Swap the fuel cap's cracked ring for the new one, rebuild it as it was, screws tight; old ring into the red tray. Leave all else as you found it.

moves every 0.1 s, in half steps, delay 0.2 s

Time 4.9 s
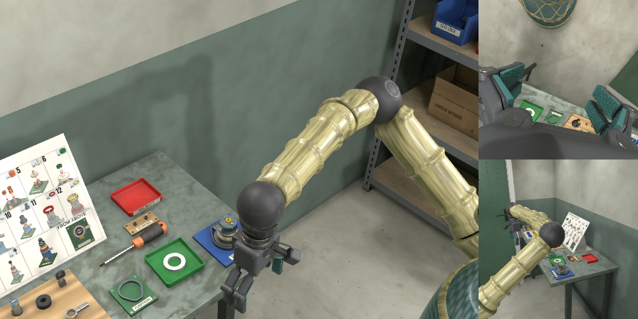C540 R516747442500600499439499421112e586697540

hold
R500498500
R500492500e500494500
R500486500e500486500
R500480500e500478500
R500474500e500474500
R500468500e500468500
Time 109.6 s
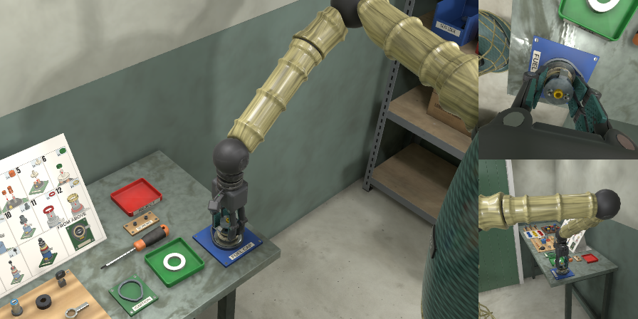C540 R503784522500600500432500574048e577660593

R489458510e515488506
R474474524
R453492547
R432500567
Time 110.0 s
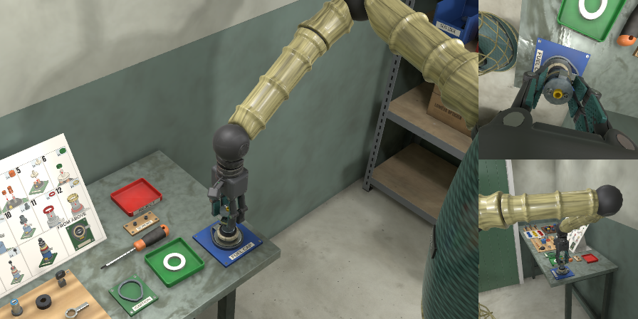C540 R501775524500600500432500574048e580658594

R424510574
R428520571
R440534559
R455544544
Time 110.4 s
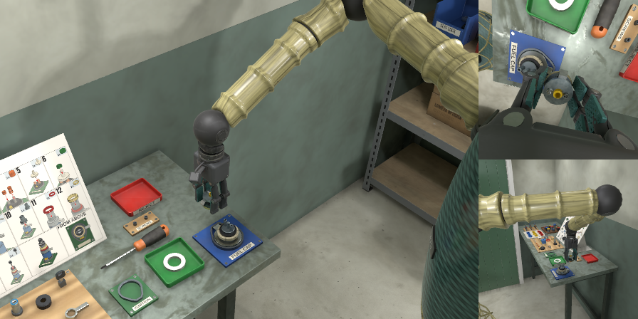C540 R487776539500600499432501574048e576659592

R474542524
R491532505
R501516498
R501504498
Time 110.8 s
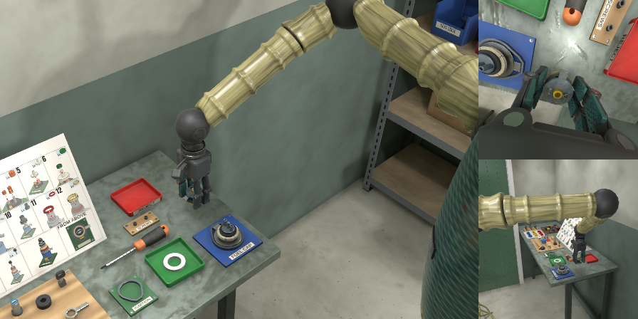C540 R479785547501600500432501574048e571663590

hold
hold
R501498498
hold
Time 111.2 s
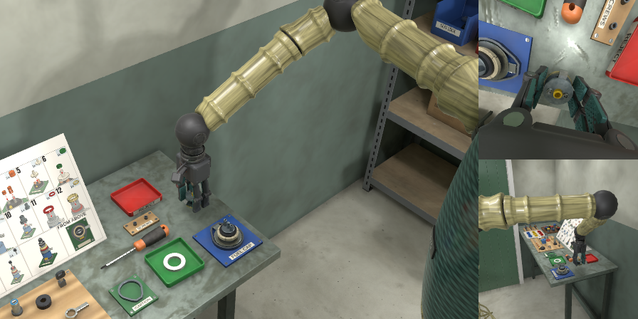C540 R479787547500600500432500574048e571663590

hold
R501514498
R501530498e494522498
R501540498
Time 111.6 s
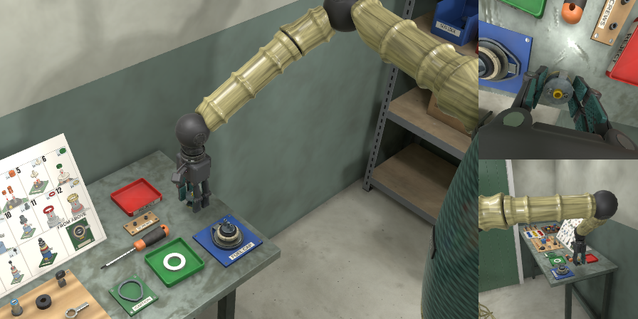C540 R479789547500600500432500574048e571664590

R501540498
R501534498
R501522498
R501510498
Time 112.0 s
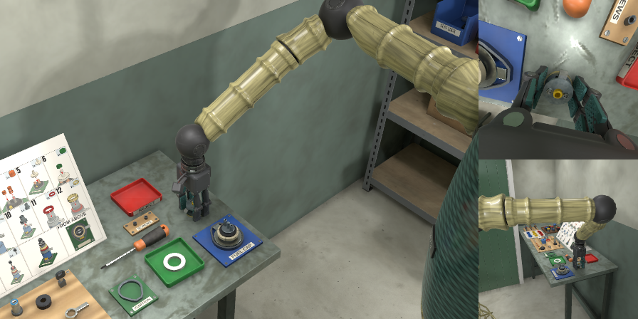C540 R479797547500600500432500574048e568669588

hold
hold
R503504499501500498511
R503502499
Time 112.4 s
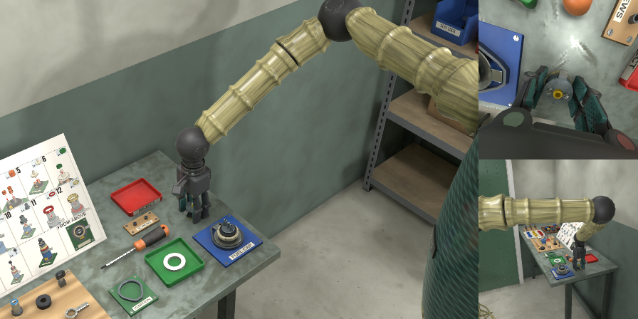C540 R479797547500600500432500574048e568669588

hold
hold
hold
R501484498
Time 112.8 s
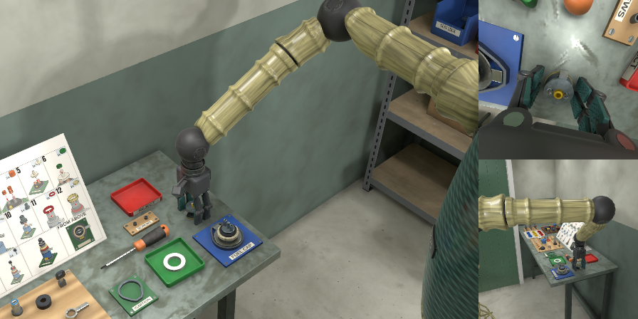C540 R479798547500600500432500574059e568669588

R501464498500500500511
R506446492
R516436483
R531432468
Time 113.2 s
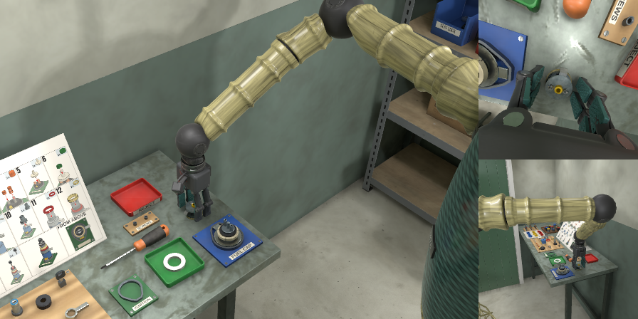C540 R480791546500600500432500574071e570666589

R543432455
R555444443
R563458436e529484515
R563472434
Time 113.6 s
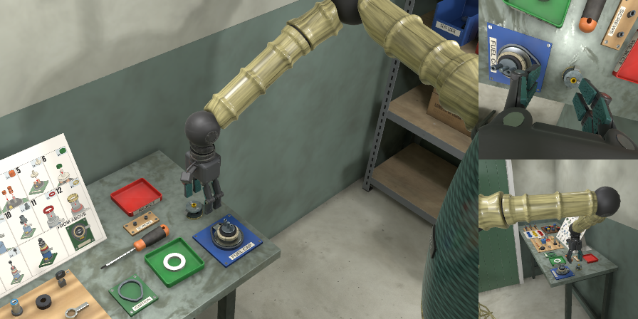C540 R489777537500600500432499574070e577658593

R560482437
R547496453
R531506468
R516516483
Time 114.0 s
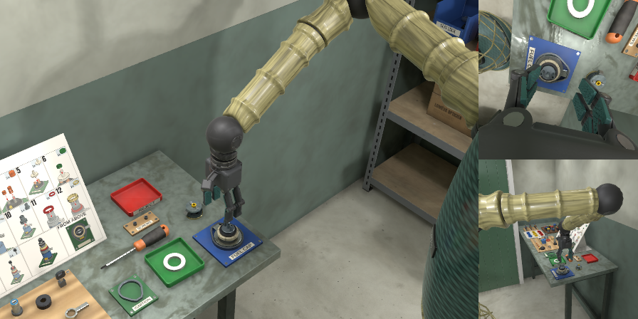C540 R501773524500600500432499574070e580656594

R505522493
R501516498
R500506500
hold
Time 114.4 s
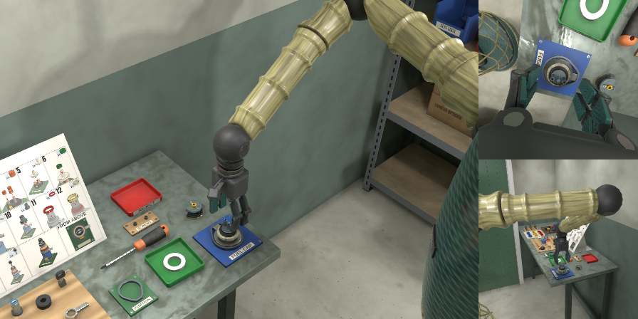C540 R503777522500600500432500574070e579658594

hold
hold
R500516500
R503534499
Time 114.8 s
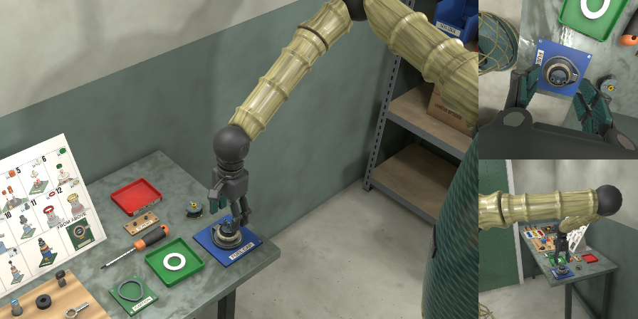C540 R503777522500600500432500574070e579658594

R501548498
R498552499
R500542500
R501526498
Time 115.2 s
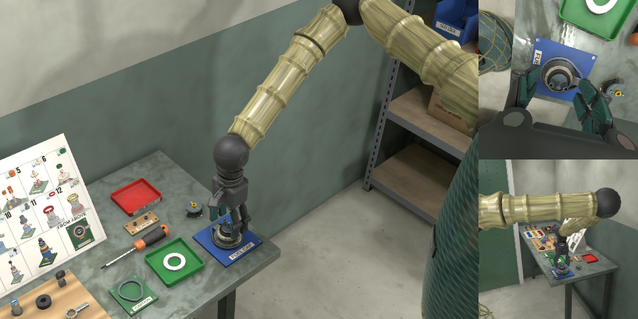C540 R503786522501600500432500574070e575662592

R501512498
hold
hold
R501498498500500500481
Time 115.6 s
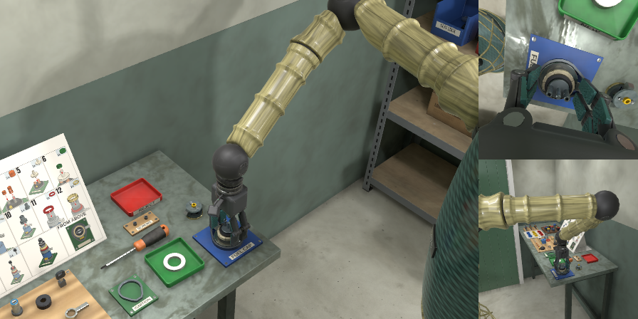C540 R503790522500600500432500574070e574663591

hold
hold
R500500500
hold
hold
